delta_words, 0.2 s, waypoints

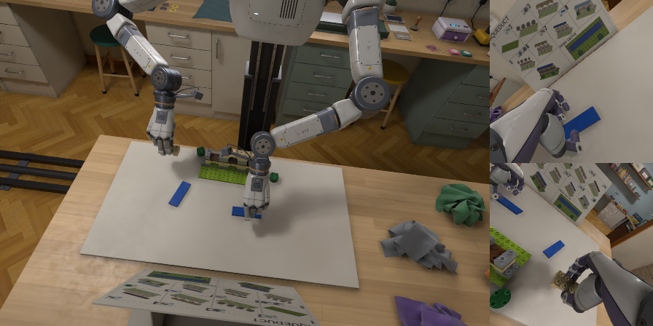R -191 756 661, -1 100 0, -11 0 -99, 26, tips 16 26 124, 23 67 125, 6 66 125, -9 41 63, -21 39 56. L 81 814 469, 0 100 0, 8 0 100, 26, tips 16 -18 106, 16 -75 108, 6 -43 75, -10 -40 66, -21 -39 60. Base. Camera 851, 7 78 63, 100 -9 0

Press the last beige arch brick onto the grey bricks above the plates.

R right 53 up 22 tipaway 0 close 14t503528490i499485495m500485494r499500497l500501498 L right 0 close 1t500500500i500499500m500500500r500500500l500500500 B500500500
